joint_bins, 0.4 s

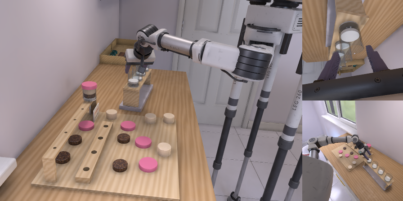R joints -37 97 86 113 62 56 -147, 636 -292 182, -14 -63 -77, 98 -22 0, 57. Torso joints 678. Base. Camera 1143 601 515, -51 -75 -42, -84 53 7

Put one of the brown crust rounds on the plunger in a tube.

127 130 125 127 125 130 128 132 128 128 128 128
